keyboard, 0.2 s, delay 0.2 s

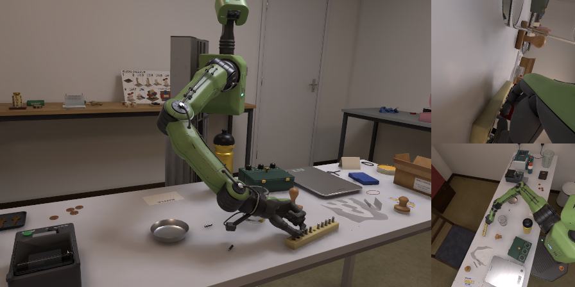R 255 426 781, 77 42 -48, 51 4 86, 1, tips 18 34 107, 19 56 108, 6 44 68, -10 41 60. Base. Camera 1196, 1 24 97, 100 -4 0

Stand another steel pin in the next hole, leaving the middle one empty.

> a1 r4 w1 q1 z3 middle 0 0 1 ring 0 0 1
